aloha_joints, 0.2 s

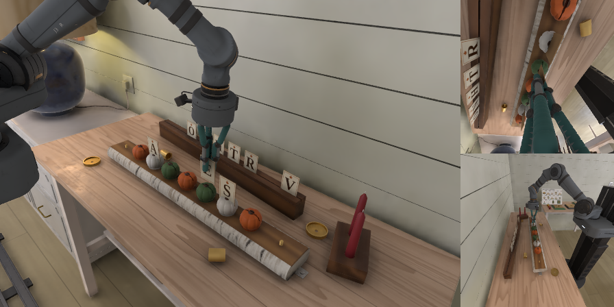R joints -31 74 45 88 -10 59 -32, 504 -177 145, 0 10 -100, -51 -86 -8, 7. Torso joints 840. Base. Camera 21 -674 570, 66 58 -49, 67 -74 3
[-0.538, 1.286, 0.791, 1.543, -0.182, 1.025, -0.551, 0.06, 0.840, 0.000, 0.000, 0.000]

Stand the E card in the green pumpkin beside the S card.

[-0.546, 1.302, 0.800, 1.559, -0.174, 0.997, -0.565, 0.06, 0.840, 0.000, 0.000, 0.000]
